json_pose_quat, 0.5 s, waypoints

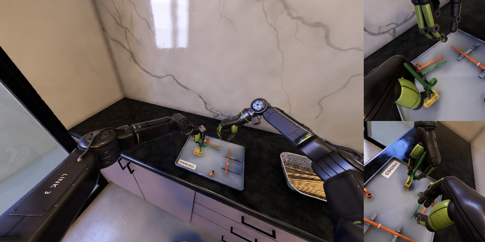R 532 -281 138, -15 8 -98, 49 87 0, 18, tips 15 30 124, 23 63 125, 6 64 125, -10 40 66, -22 39 60. L 540 -159 90, -22 -19 -96, -73 69 3, 1, tips 16 -34 123, 16 -56 124, 7 -45 63, -10 -43 56, -21 -42 51. Base. Camera 107 -11 606, 78 -8 -62, -10 -100 0
{"right": {"position": [0.532, -0.281, 0.138], "rotation": [0.084, -0.250, -0.964, -0.022], "gripper": 0.018, "thumb": [0.015, 0.030, 0.124], "index": [0.023, 0.063, 0.125], "middle": [0.006, 0.064, 0.125], "ring": [-0.010, 0.040, 0.066], "little": [-0.022, 0.039, 0.060]}, "left": {"position": [0.540, -0.159, 0.090], "rotation": [0.140, 0.393, -0.908, 0.042], "gripper": 0.001, "thumb": [0.016, -0.034, 0.123], "index": [0.016, -0.056, 0.124], "middle": [0.007, -0.045, 0.063], "ring": [-0.010, -0.043, 0.056], "little": [-0.021, -0.042, 0.051]}, "base": [0.000, 0.000, 0.000]}

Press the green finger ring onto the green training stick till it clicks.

{"right": {"position": [0.533, -0.282, 0.137], "thumb": [0.014, 0.030, 0.124], "ring": [-0.010, 0.040, 0.065], "little": [-0.021, 0.039, 0.060]}, "left": {"position": [0.539, -0.158, 0.089], "rotation": [0.141, 0.394, -0.908, 0.033], "gripper": 0.000, "thumb": [0.018, -0.058, 0.114], "index": [0.020, -0.035, 0.114]}}
